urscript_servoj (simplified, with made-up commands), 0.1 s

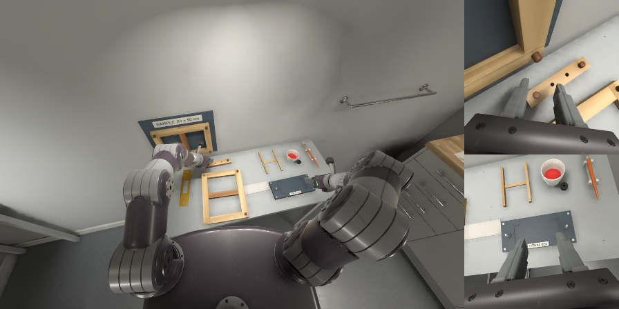R joints 50 13 80 63 -102 -29 -133, 398 -421 189, 54 11 -84, 19 -98 0, 48. L joints -1 70 35 49 111 21 42, 626 108 78, 53 -33 -78, -54 -84 0, 42. Torso joints 934. Base. Camera 17 -6 941, 59 -3 -80, -6 -100 0
right: servoj([0.8693, 0.2266, 1.3917, 1.1028, -1.7743, -0.5138, -2.3205])
right: rq_move(126)
left: servoj([-0.0113, 1.2146, 0.6096, 0.8525, 1.9387, 0.3595, 0.7281])
left: rq_move(142)
set_torso([0.934])
set_base([0.000, 0.000, 0.0000])

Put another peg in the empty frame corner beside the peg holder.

right: servoj([0.8685, 0.2273, 1.3911, 1.1026, -1.7745, -0.5134, -2.3197])
left: servoj([-0.0089, 1.2581, 0.5871, 0.8294, 1.9273, 0.3586, 0.7376])
left: rq_move(182)
